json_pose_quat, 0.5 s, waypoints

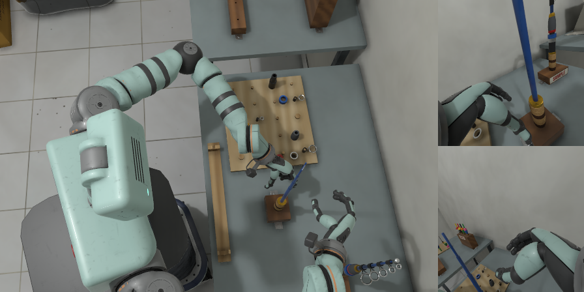R 516 -174 410, 4 87 -50, 100 -5 -1, 38, tips 13 14 104, 18 65 105, 3 65 106. L 503 -54 125, -15 -43 -89, -94 34 0, 45, tips 13 0 104, 13 -78 105, 5 -37 63. Base. Camera 225 -274 1305, 12 32 -94, 93 -37 0
{"right": {"position": [0.516, -0.174, 0.410], "rotation": [0.347, -0.629, -0.594, -0.362], "gripper": 0.038, "thumb": [0.013, 0.014, 0.104], "index": [0.018, 0.065, 0.105], "middle": [0.003, 0.065, 0.106]}, "left": {"position": [0.503, -0.054, 0.125], "rotation": [0.190, 0.557, -0.797, 0.136], "gripper": 0.045, "thumb": [0.013, 0.000, 0.104], "index": [0.013, -0.078, 0.105], "middle": [0.005, -0.037, 0.063]}, "base": [0.000, 0.000, 0.000]}

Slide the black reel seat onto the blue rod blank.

{"right": {"rotation": [0.345, -0.630, -0.596, -0.359], "middle": [0.003, 0.065, 0.105]}, "left": {"position": [0.538, 0.059, 0.127], "rotation": [0.171, 0.668, -0.705, 0.165], "gripper": 0.028, "thumb": [0.013, -0.009, 0.104], "index": [0.013, -0.064, 0.105]}, "base": [0.000, -0.001, 0.000]}
